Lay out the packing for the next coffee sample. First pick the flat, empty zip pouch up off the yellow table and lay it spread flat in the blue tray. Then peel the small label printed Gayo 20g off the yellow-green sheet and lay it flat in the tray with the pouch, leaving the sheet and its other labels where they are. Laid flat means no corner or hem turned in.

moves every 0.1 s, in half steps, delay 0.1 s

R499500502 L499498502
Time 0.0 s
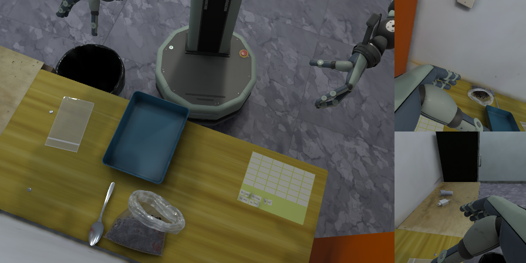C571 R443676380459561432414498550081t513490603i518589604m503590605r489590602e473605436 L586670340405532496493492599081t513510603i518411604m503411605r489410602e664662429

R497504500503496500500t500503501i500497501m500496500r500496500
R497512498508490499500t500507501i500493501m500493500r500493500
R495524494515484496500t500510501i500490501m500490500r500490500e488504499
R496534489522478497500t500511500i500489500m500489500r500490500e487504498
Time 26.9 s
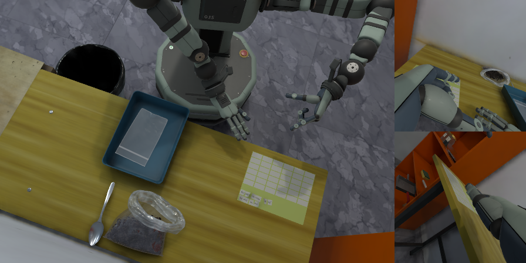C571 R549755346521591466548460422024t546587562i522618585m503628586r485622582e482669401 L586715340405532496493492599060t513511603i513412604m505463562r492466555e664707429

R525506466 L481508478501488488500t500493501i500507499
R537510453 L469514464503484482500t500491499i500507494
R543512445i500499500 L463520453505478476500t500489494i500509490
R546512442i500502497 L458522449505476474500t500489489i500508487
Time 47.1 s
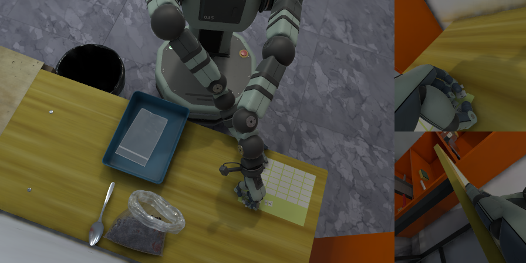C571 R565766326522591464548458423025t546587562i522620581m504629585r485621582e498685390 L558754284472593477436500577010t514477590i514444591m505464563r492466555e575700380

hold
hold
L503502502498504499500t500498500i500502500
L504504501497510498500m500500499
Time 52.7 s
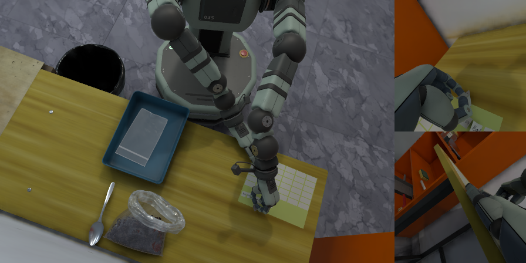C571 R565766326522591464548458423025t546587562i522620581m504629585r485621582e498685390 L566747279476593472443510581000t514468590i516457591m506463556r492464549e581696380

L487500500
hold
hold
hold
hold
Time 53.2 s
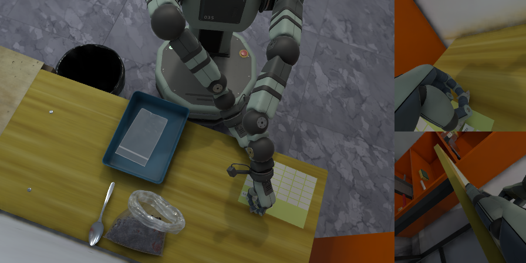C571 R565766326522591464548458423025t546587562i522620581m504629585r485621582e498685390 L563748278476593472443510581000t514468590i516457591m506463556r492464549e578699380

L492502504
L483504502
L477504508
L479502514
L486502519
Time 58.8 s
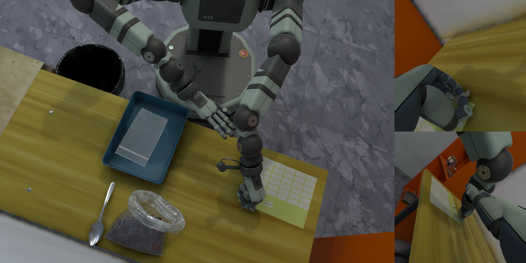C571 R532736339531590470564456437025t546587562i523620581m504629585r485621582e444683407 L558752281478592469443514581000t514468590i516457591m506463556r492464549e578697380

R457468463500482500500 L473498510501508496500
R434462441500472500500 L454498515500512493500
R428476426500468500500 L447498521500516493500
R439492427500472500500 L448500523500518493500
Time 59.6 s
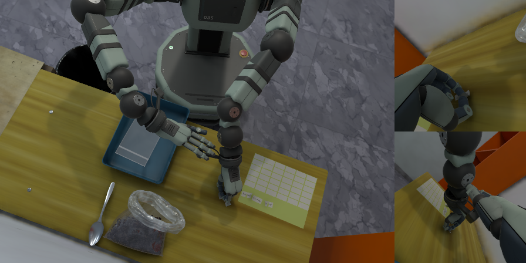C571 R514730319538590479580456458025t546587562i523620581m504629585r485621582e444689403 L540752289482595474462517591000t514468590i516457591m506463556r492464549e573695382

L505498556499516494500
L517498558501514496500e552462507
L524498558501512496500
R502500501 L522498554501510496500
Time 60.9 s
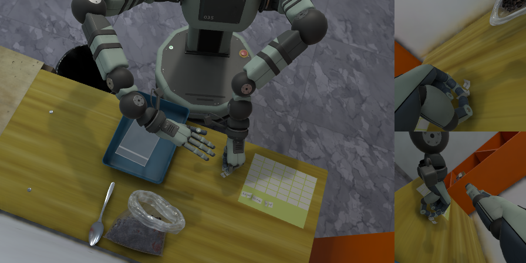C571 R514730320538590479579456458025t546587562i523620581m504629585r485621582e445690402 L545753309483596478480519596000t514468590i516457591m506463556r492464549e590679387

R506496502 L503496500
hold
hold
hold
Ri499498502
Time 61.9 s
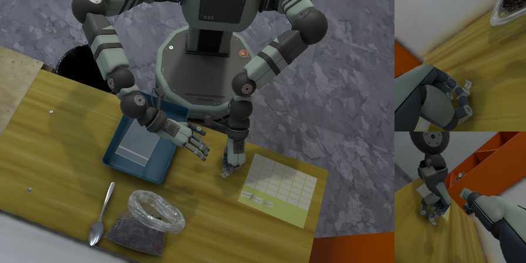C571 R514730320538590479579456458000t544573572i515584606m502578605r486587600e445689402 L545752309483596478480519596000t514468590i516457591m506463556r492464549e590679387

Rt481476494i501481497r503481467
Rt489486496i500496499
Rt495495499i500499500m500500495r500499495
R507502500501500498500t499498499r500500496 L505500506499500502500
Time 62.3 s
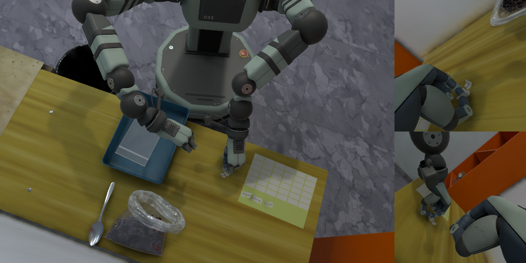C571 R514730320538590479579456458000t521539569i514543605m505536566r492534559e445689402 L545752309483596478480519596000t514468590i516457591m506463556r492464549e590679387

R522510497504496495500t498499499 L515498516498498503500
R538516493505494494500 L525498524498498506500
R546520492506494492500i500499500 L530498527500498507500
R549524491509494492500 L533500530500498507500
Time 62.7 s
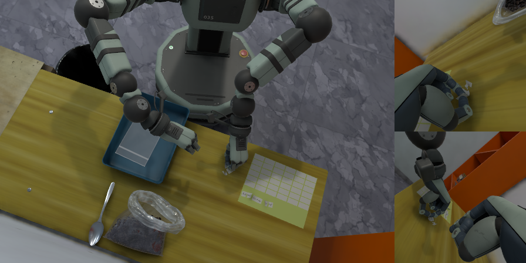C571 R518732319541589482579455459000t518538568i515541605m505537562r492534556e447691399 L547752312482595476478519596000t514468590i516457591m506463556r492464549e594678388

R549524491507492490500 L531498528497498508500
R547522490507492490500 L530498530497498508500
R547522490507492490500 L527498528500498507500
R549522491509492492500 L522498521501498506500
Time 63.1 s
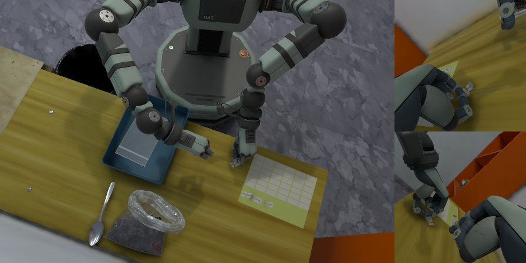C571 R528737317548587490578452460000t518537568i515540604m505537562r492534556e453697393 L553752317477594475476520595000t514468590i516457591m506463556r492464549e602675390

R549524491509494492500 L512498511
R547524490507494490500 L504498505
R547524490508492489500
R546522492507492490500
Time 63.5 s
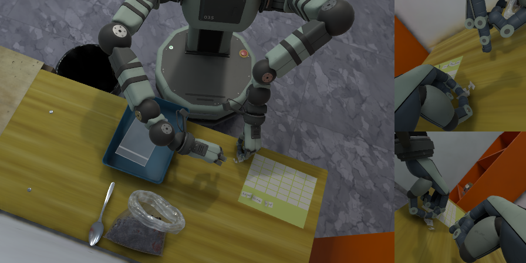C571 R539742315554584498577450461000t518537568i515540604m505537562r492534556e462704387 L556752320474593475475519595000t514468590i516457591m506463556r492464549e606675392

R540520493506494492500
R531514496505496494500
R517508498
hold
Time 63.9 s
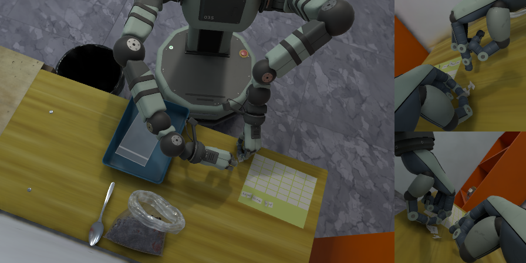C571 R547746313558581505576447462000t518537568i515540604m505537562r492534556e470712383 L556752320475593475475519595000t514468590i516457591m506463556r492464549e606675392

hold
R499498504500500500500
R502500504
R508508506
R511514508
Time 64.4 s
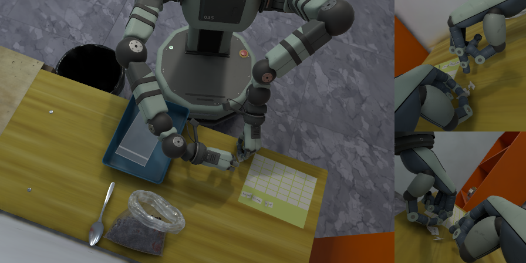C571 R548746313559581505576447462000t518537568i515540604m505537562r492534556e471712383 L556752320475593475475519595000t514468590i516457591m506463556r492464549e606675392

R513518510
R511516508
R510516507
R505514504
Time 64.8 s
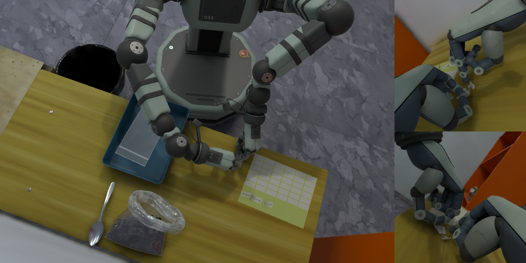C571 R551750314559581505576447462000t518537568i515540604m505537562r492534556e472714382 L556752320475593475475519595000t514468590i516457591m506463556r492464549e606675392

R500514503
R499510502
hold
hold
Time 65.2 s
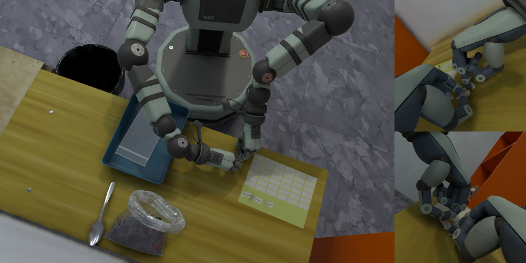C571 R551753314559581505576447462000t518537568i515540604m505537562r492534556e472715382 L556752320475593475475519595000t514468590i516457591m506463556r492464549e606675392

L502498504
L504496508
L504496508
L504496508
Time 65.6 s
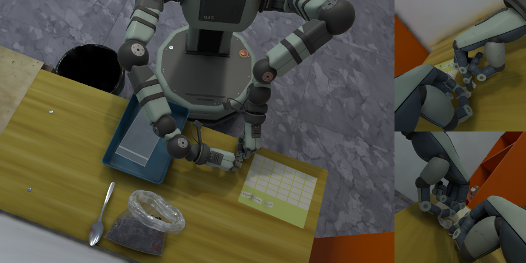C571 R551753314559581505576447462000t518537568i515540604m505537562r492534556e472715382 L557752321475593475475519595000t514468590i516456591m506463556r492464549e607674392

Ri499501500 L504496508
L504494508
Ri499502501 L502496507
L502496507
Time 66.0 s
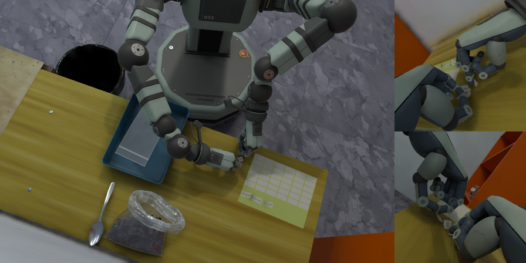C571 R551753314559581505576447462000t518537567i515539604m505537562r492534556e472715382 L557751322474593475475519595000t514467590i516457591m506463556r492464549e607674393

hold
R500500503
Ri499500500
Ri500499500
R500498503
R500492503i499500500
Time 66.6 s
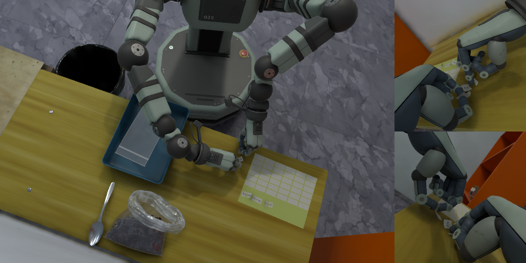C571 R551753314559581505576447462000t518537568i514541605m505537562r492534556e472715382 L557751323475593475475519595000t514467590i516457591m506463556r492464549e608673393

R499484502i499500500
R494472498i499500500
R489460494i500499500
R476448492
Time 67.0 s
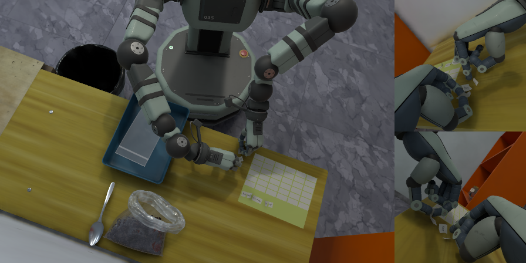C571 R550749314559581505576447462000t518537568i514541605m505537562r492534556e472714382 L557751323475593475475519595000t514467590i516457591m506463556r492464549e608673393

R459438495498504499500 L500496503
R435440504497510500500 L502484507
R414448515494516501500e414462538 L502472511
R403452523494518501500e405470547 L501464516
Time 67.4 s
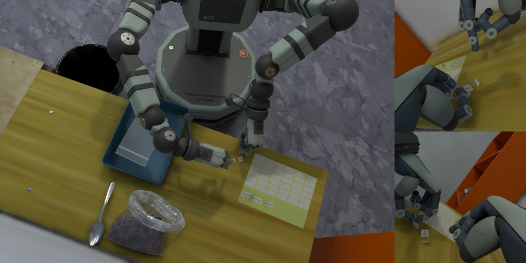C571 R540738313559581501574447459000t518537568i514540604m505537562r492534556e466707385 L558749323474593475475519595000t514467590i516457591m506463556r492464549e608672394

R400454523494518501500e413472553 L498462513
R402458524494518501500 L490464513498504499500
R401462529494520501500 L477464510500508497500
R399466532494524501500 L448464509500518497500
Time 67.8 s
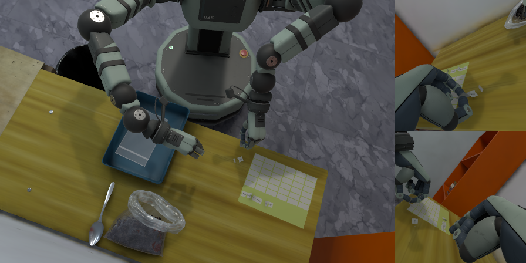C571 R519729317558581490568445452000t518537568i514540604m505537562r492534556e447700396 L556742326475593475476519595000t514467590i516457591m506463556r492464549e609669398

R395472537494528501500 L421462509498526496500
R395480544495532504500 L407464508498530493500
R394486548495536504500 L402466507499532494500e452500491
R395488551495536504500 L401472506500532493500e450508487
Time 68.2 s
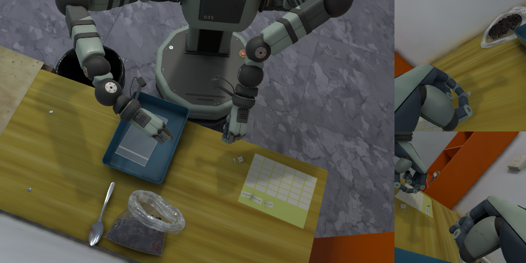C571 R497724325553581474557443440000t518537568i514540604m505537562r492534556e430697413 L540734327474594479495521598000t514468590i516456591m506463556r492464549e602666399

R397490551495536504500 L399480505503532492500
R397490551496536505500 L398492504507532490500
R396490550496538505500 L398502504510532490500
R396490550495538504500 L398510504511532488500
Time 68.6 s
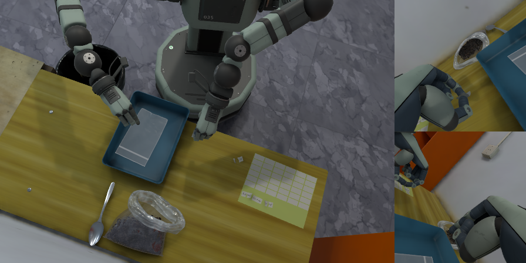C571 R474722334542580458540442429000t518537568i514540604m505537562r492534556e418702434 L518731328477597489519516597000t514468590i516456591m506463556r492464549e590668397

R396492552495536504500 L400514503512532487500
R396490552495536504500 L414522505515528486500
R397490551495536504500 L432528507517522488500
R400490547496536505500 L465528507517512490500
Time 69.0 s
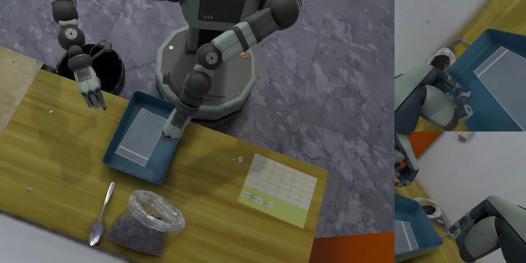C571 R451720344528579445521439423000t518537568i514540604m505537562r492534556e413716451 L498735329486599504541503591000t514468590i516456591m506463556r492464549e571675394

R405490547496536505500 L492526507513504492500
R427492538498528503500e504536528 L505516506
R450494527498520503500 L505504504503498500500
R474496515499510502500
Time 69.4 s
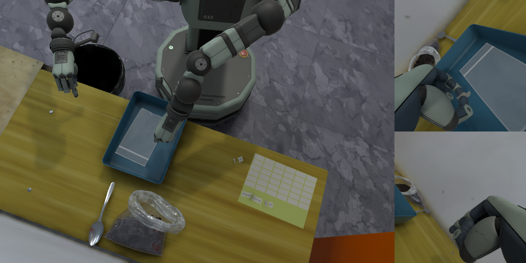C571 R432719352513578438504438422000t518537568i514540604m505537562r492534556e414728459 L495740330490599512544494590000t514468590i516456591m506463556r492464549e563681394

hold
R500498500
hold
hold
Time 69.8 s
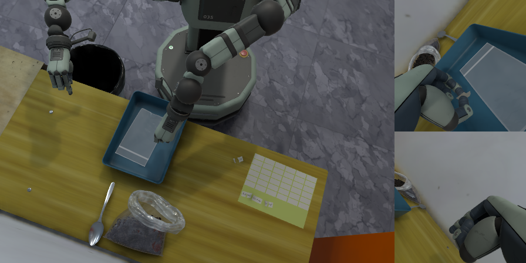C571 R430719353511577438502437422000t518537568i514540604m505537562r492534556e414729460 L495740330490599512543493590000t514468590i516456591m506463556r492464549e563681394

Le498512493
Le500520487
Le498522486
L503502502
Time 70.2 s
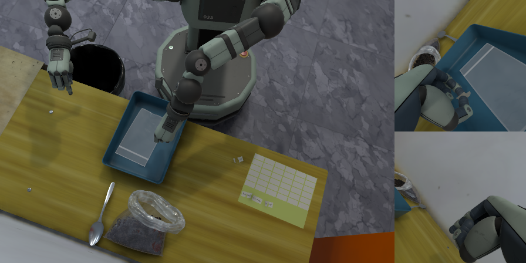C571 R430719353511577438503437422000t518537568i514540604m505537562r492534556e414729460 L495740330490599512543493590000t514468590i516456591m506463556r492464549e564683392

L506516505499500494500e490520493
L511532506501500488500e484522495
L511544506501500486500
L512542507500498487500
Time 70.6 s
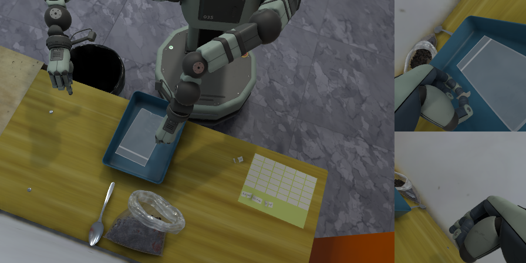C571 R430718353511577438503437422000t518537568i514540604m505537562r492534556e414729460 L497745330495599513543490590000t514468590i516457591m506463556r492464549e563686391

L512534511502498491500
L509522512502500497500
L507518510503500500500
L506516509
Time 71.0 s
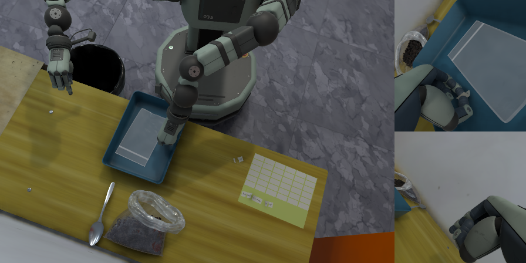C571 R430719353511577438503437422000t518537568i514540604m505537562r492534556e414729460 L499751332501599514542487590000t514468590i516457591m506463556r492464549e562688390

L502514507
L502512504
hold
hold
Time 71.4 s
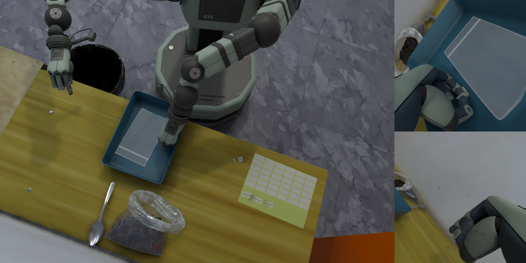C571 R430718353511577438503437422000t518537568i514540604m505537562r492534556e414729460 L499754333500599514541487590000t515468590i516457591m506463556r492464549e563689389

hold
L505502506497500498500t500498500i500502500
L506498509491502498500t500499500i500499500m500500502r500501503
L506498512481500506500t500504501i499493501m500499504r500502505
L504498511470500513500t500501501i499496501m500500504r500501506
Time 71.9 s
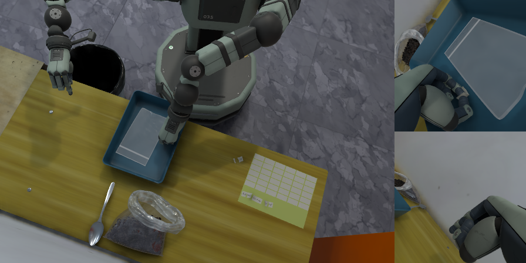C571 R430719353511577438503437422000t518537568i514540604m505537562r492534556e414729460 L499754333501600510542491590000t514468590i516456591m506463557r492465551e564687389

L506496509468500516500t500505501i499493501m500499503
L504494508471500516500t500502500
L504496508475500514500t500506500i499494500m500500502
L504496508480500510500t500507501i499494500
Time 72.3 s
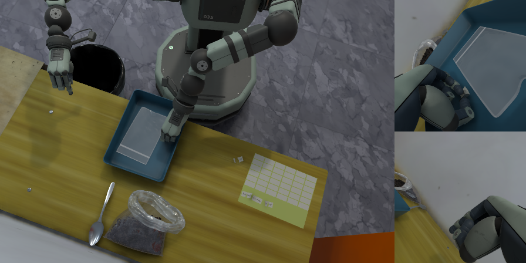C571 R430719353511577438503437422000t518537568i514540604m505537562r492534556e414729460 L499753334490599488542515590003t514471591i515449592m506462561r492466556e572684388

L504498505488500506500t500506501
Lt500505500m500501501
hold
hold
hold
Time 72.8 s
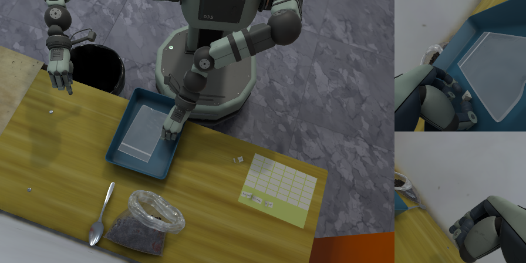C571 R430719353511577438503437422000t518537568i514540604m505537562r492534556e414729460 L500753335487597481541523588011t514478590i514444592m506463563r492466556e575683388

L500500497
L498500493
L496500489
L497500488
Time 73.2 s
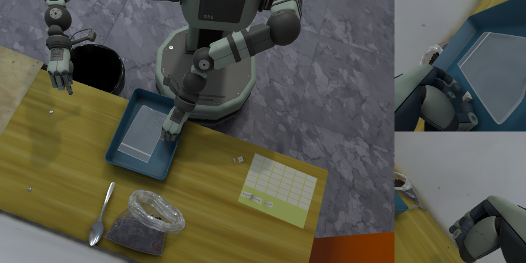C571 R430719353511577438503437422000t518537568i514540604m505537562r492534556e414729460 L499753334487597481541523588013t514479590i514444592m506464563r492466556e574683388

L497500488
L497500490t500499501
L498496496
L500494503
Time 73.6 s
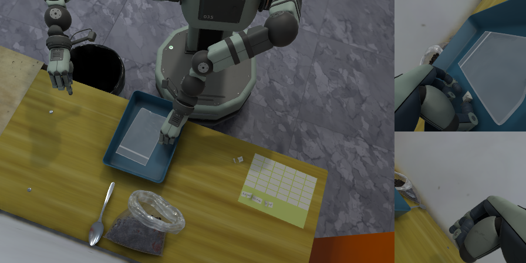C571 R430719353511577438503437422000t518537568i514540604m505537562r492534556e414729460 L498753331487597481541523588012t514479591i514444592m506464563r492466556e573684388

L506492512t501499500
L510494520
L512496521t500499500
L510500517
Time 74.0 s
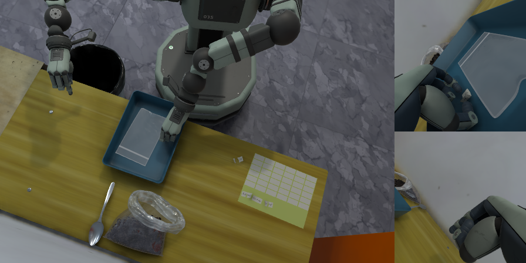C571 R430719353511577438503437422000t518537568i514540604m505537562r492534556e414729460 L499752334487597481541523588011t515478591i514444592m506464563r492466556e574683388

L507502510
L505506506
hold
Lt500500499
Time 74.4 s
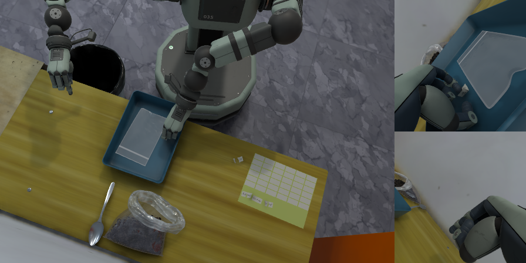C571 R430719353511577438503437422000t518537568i514540604m505537562r492534556e414729460 L500753336487597481541523588011t514477591i514444592m506464563r492466556e575682388

hold
hold
Lt500501500
hold
L502500501
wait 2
L502502504496500502500t500498501i500503500
L502502507492500504500t500498500i500503499m500500499r500500499
L504502508t501496499i501505498m500500497r500500497
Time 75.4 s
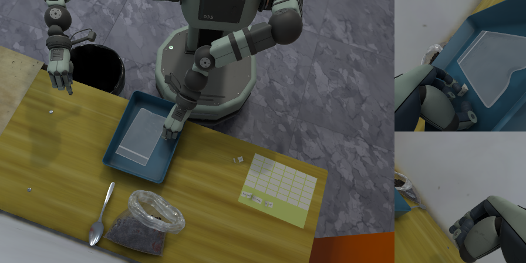C571 R430719353511577438503437422000t518537568i514540604m505537562r492534556e414729460 L500753336486597479541525588009t514476590i514445592m506464563r492466556e575682388

L505504506500500500500t501496499i501504498
L504504505508500496500t501496498i501505498m500500497
L504504505515500494500t501496499m500500497r500500498
L502504504520500490500i500503499r500500498
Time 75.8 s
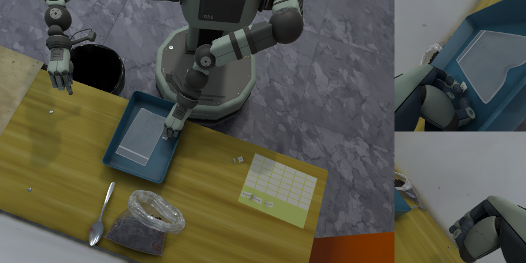C571 R430719353511577438503437422000t518537568i514540604m505537562r492534556e414729460 L501753337487597482541522588001t515471589i516450590m506464559r492466553e576681388

L503502502525500486500t500497500i500503500m500500497r500500498
L502500501532500484500t500497500i500503500r500500498
L502498501531500486500t500497500i500503500m500500497r500500498
L502498501519500492500t500497499i500503499r500500498
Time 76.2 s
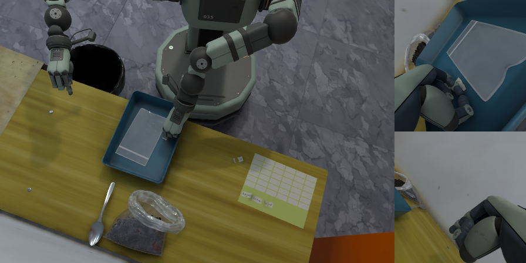C571 R430719353511577438503437422000t518537568i514540604m505537562r492534556e414729460 L501754338497600502542499591000t515467588i516454589m506464556r492466550e572683389

L502498501t499503502i499497503m500500504r500500505
Li499495503r500501505
L502498501500500500500i499494504r500500505
Lt500502501i499495503r500500502
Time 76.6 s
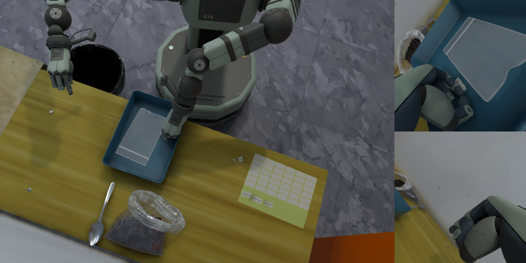C571 R430718353511577438503437422000t518537568i514540604m505537562r492534556e414729460 L501754338499600507542493590000t514469590i516453591m506464559r492466554e569683389

Lm499500502
Li499496502m499500503
L502500501m500500502
L502490501m500500502e498504499
L502478501t500502500i499495502
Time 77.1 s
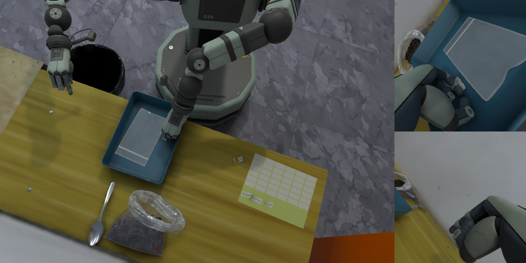C571 R430719353511577438503437422000t518537568i514540604m505537562r492534556e414729460 L501753338500600508542493590001t514470590i515450592m505464562r492466555e569683389

L504462501497500500500i500498500
L503448502495500504500i500501499
L509432502492502504500t500504500i500499498
L517426498489506504500t500504500
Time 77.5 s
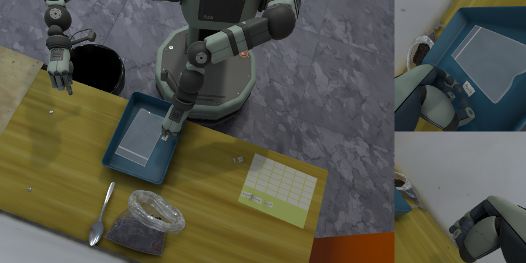C571 R430719353511577438503437422000t518537568i514540604m505537562r492534556e414729460 L501745338498600506542496591004t514472590i515447593m505464563r492466555e570681391

L534446491491516506500
L550474483494528505500
L561492475495536504500
L562498474495538504500
